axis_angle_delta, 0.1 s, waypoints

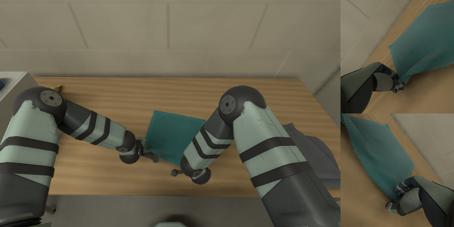R 402 -104 16, -5 0 -100, 97 -23 -5, 30, tips 13 18 104, 17 60 105, 3 60 105, -11 61 102. L 473 123 33, 1 -1 -100, -100 1 -1, 0, tips 14 -38 105, 19 -46 107, 3 -41 105, -10 -38 102. Base. Head 0 50. Camera 131 1 717, 64 0 -77, 0 -100 0

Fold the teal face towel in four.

right position: -0.1 0.1 -0.2; rotation: 0.22 0.97 0.06 0.5; gripper: 2.0; thumb: 0.0 0.3 0.0; index: 0.0 -0.2 0.0; middle: 0.0 -0.1 0.0; ring: 0.0 -0.2 0.0
left position: 0.1 0.0 0.1; rotation: 0.36 0.93 0.09 0.1; thumb: 0.5 -3.9 -2.5; index: -0.4 2.6 -1.4; middle: 0.2 1.2 -0.7; ring: 0.0 0.0 0.0
base: 0.0 0.1 0.0
head: 0.0 -0.2
